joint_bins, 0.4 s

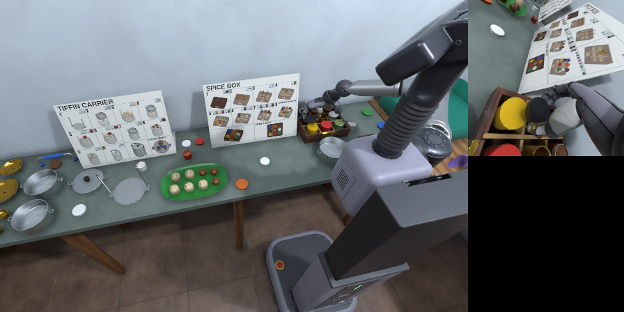R joints 96 47 65 95 -73 -34 -23, 525 -79 98, 0 0 -100, 50 87 0, 45, tips 13 10 105, 20 68 105, 5 68 105, -8 36 47. Torso joints 756. Base. Camera -266 435 916, 61 -11 -78, -20 -98 -2

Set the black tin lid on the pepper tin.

125 121 132 113 138 124 116 97 128 128 128 128 128 128 128 128 128 128 128 128 128 128 128 128
